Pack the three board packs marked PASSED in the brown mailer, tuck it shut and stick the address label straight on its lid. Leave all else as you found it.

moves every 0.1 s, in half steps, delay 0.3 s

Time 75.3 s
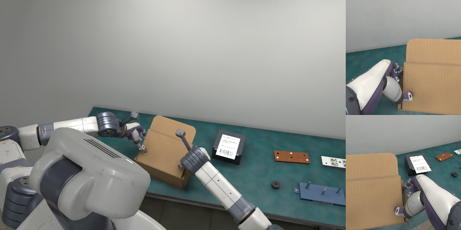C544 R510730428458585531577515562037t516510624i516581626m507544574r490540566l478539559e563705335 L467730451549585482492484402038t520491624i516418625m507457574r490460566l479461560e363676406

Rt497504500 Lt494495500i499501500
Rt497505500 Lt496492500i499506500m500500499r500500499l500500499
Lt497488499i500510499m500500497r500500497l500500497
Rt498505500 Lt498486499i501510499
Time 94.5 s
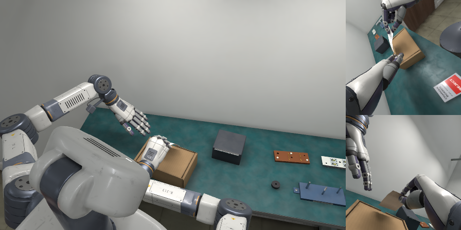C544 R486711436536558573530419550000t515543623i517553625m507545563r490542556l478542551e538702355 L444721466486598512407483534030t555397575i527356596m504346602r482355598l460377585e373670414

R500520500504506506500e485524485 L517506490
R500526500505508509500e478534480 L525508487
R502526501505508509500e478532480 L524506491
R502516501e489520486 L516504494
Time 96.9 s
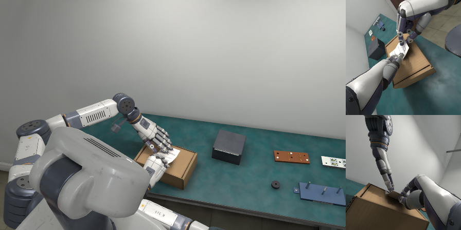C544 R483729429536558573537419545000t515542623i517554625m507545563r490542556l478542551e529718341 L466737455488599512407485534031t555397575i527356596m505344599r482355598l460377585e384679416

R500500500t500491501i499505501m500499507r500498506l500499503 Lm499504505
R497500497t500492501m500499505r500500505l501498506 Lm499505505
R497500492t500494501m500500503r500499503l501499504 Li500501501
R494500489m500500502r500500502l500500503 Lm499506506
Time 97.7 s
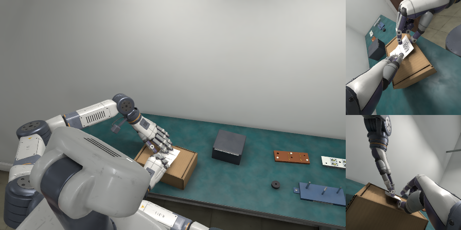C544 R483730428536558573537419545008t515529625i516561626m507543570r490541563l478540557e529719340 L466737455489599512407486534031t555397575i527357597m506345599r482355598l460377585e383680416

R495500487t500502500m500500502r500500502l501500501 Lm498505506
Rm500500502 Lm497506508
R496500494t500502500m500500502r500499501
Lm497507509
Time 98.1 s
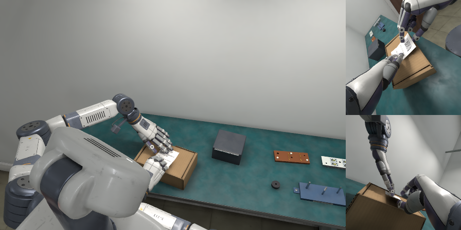C544 R481729426536558573537419545007t515530625i516561626m506543572r490541565l478539559e528720339 L466737455489599512407486534031t555397575i527356596m505344598r482355598l460377585e383680416

Lm498509510
hold
Lm498508509
Lm498509509
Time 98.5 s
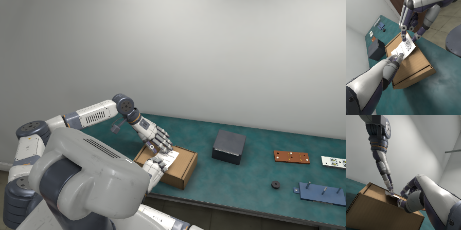C544 R481729425536558573537419545005t515532624i516561626m506543574r490540566l479539560e528720339 L466737455489599512407486534031t555397575i527357597m504344599r482355598l460377585e383680416

R502502505 Lm498509510
hold
Lm498510510
hold
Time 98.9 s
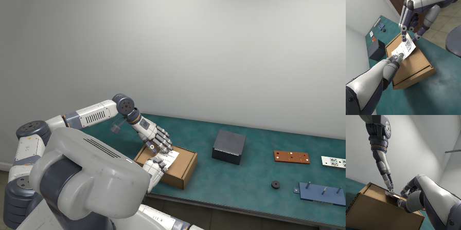C544 R481729425536558573537419545005t515532625i516561626m506543574r490540566l479539560e528720339 L467737455489599512407486534030t555397575i527357597m504345600r482355598l460377585e383680416

Lm498510510
Li500499500
R499500497 Lm499510510
R496500489 L494508504m499510511
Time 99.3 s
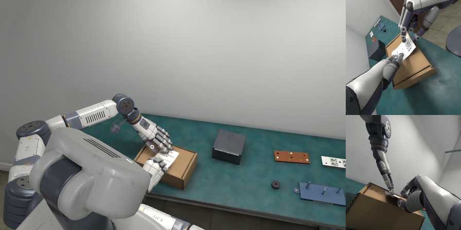C544 R481729425536558573538419545005t515532625i516561626m506543574r490540566l479539560e528720339 L467737455489599512407486534030t555397575i527357597m504346601r482355598l460377585e383680416

R504494476t500495500i499506500e509512480 L492508503m499511511
R526482461e534510473 L490508502
R552466451494496499500t500490500i499511500 L481506498
R570452445485488500500t500491500i500509500 L466506494
R582442442476482500500e618478460 L454506480
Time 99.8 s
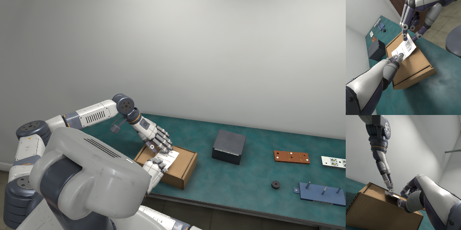C544 R481729422536558573537419546009t515530625i516563626m506543574r490540566l479539560e530721336 L466737455489599512407486534031t555397575i527356597m504346601r482355598l460377585e383680416

R587436440471478501500e625466459 L456506461
R587436440471476501500e621456457 L459506445m503510510
R577442444474478500500t500499500e604454456 L464506438m504510510
R555458459480484500500e573460467 L467506435m508509509
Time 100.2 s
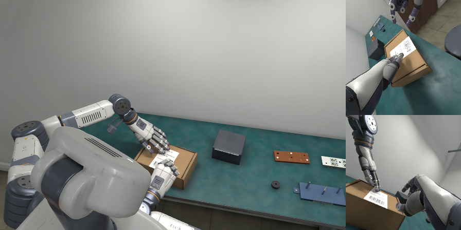C544 R495719411530566569533425557023t515520625i515573626m506543574r490540566l479539560e551718329 L461736453489599512407485533030t555397575i527356597m499347602r482355598l460377585e376678413

R528476480 L473508438m510508508
L492510444m511507507
L517510455499504506500m511507507
L537510475m512506507
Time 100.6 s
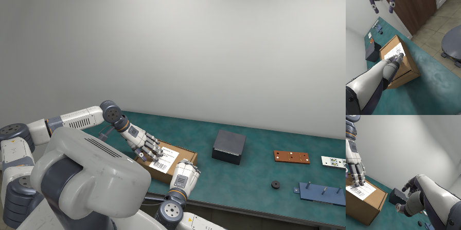C544 R508710400521577561525436572024t515519625i515574626m506543574r490540566l479539560e567710322 L455736442489599512407485532029t555397575i527356597m497350604r482355598l460377585e367676408

L544512499m510506506
L542514525m510504504e554512530
L536516546
L534516558m503503503
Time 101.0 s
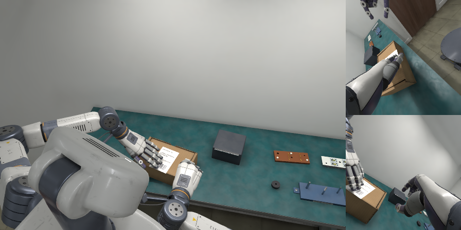C544 R508709400521577561525436573024t515519625i515574626m506543574r490540566l479539560e567710322 L459735435490599512406487533028t555397575i527356597m503351607r482355598l460377585e369677409

L531516564i499502502m498502502
L527514562m496503503
L523512558m493503504
L516508544i499499499m492504506
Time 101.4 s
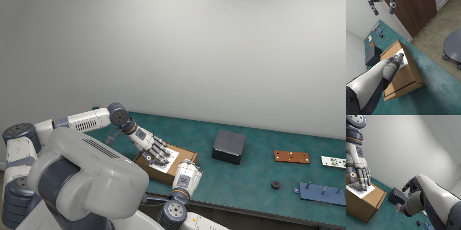C544 R508709400521577561525436572024t515519625i515574626m506543574r490540566l479539560e567710322 L466736443490599511407487535029t555397575i528356597m516348603r482355598l460377585e378679414

L509508526i500499498m491505507
Li500499498m491506508
Lm491506508
Lm491506507
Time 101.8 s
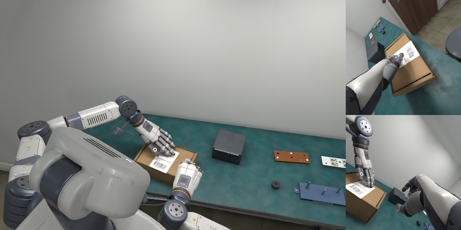C544 R508709400521577561525436572024t515519625i515574626m506543574r490540566l479539560e567710322 L470737453489599511407486535030t555397575i527357598m513345600r482355598l460377585e386680417

L498504505m491507508
L495488507m491510510
L487470510m490511510
L469452511m493504502
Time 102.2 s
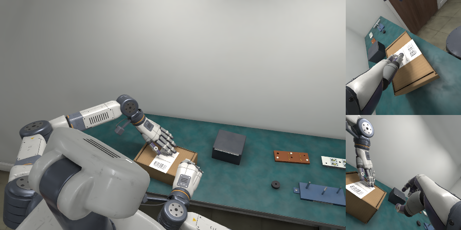C544 R508709400521577561525436572024t515519625i515574626m506543574r490540566l479539560e567710322 L471737453489599512407486535030t555397575i527357597m509346601r482355598l460377585e386680417

L448440508m497498496
L420434509m504490490
L395438506m506491490e422454475
L379440508
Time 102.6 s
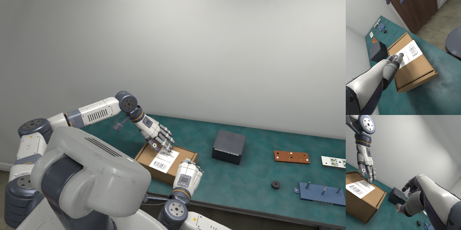C544 R508710401521577561525436573024t515519625i515574626m506543574r490540566l479539560e567710322 L467730454487598512408484534025t555397575i527357596m498357613r482355598l460377585e382676417

L376442509
L385446509m501496495
L404456506
L442472503
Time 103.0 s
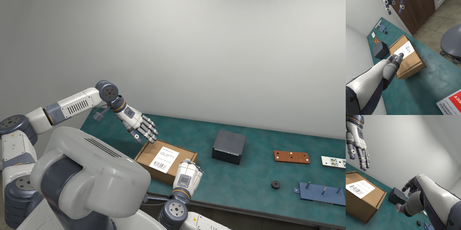C544 R508709400521577561525436573024t515519625i515574626m506543574r490540566l479539560e567711322 L447718456487598513407483534028t555397575i527357596m504351607r482355598l460377585e366668410

hold
hold
hold
hold
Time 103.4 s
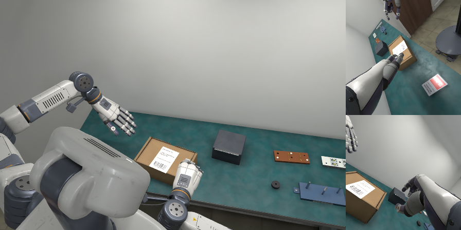C544 R508709400521577561525436572024t515519625i515574626m506543574r490540566l479539560e567711322 L431710457487598513408483534028t555397575i527357596m504350606r482355598l460377585e359664405

hold
hold
hold
hold
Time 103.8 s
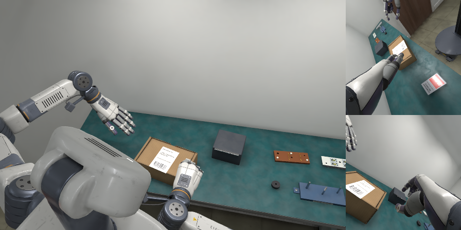C544 R508709401521577561525436573024t515519625i515574626m506543574r490540566l479539560e567711322 L431710457486598512408483534028t555397575i527357596m504350606r482355598l460377585e359664406

hold
hold
hold
hold
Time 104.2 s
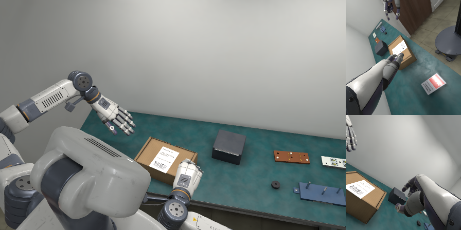C544 R508709401521577561525436573024t515519625i515574626m506543574r490540566l479539560e567711322 L431710457486598512408483534028t555397575i527357596m504350606r482355598l460377585e359664406

hold
hold
hold
hold
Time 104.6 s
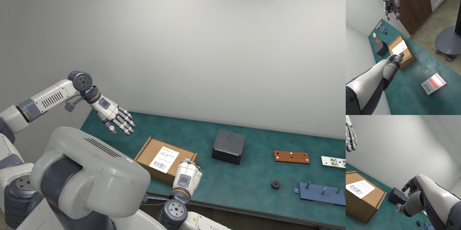C544 R508709400521577561525436573024t515519625i515574626m506543574r490540566l479539560e567711322 L431710457486598512408483534028t555397575i527357596m504350606r482355598l460377585e359664406

done
